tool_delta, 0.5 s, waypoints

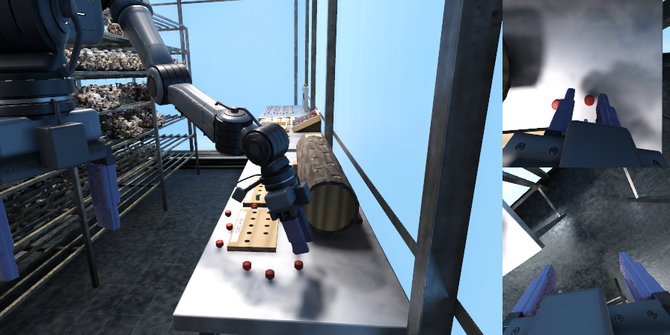R -194 149 292, 0 100 0, -50 0 -87, 94. L 91 324 580, 32 94 -11, -35 1 -94, 34. Base. Camera 381, -1 28 96, 100 4 0

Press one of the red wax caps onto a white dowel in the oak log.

R500499500500500500500 L495509510499500502500
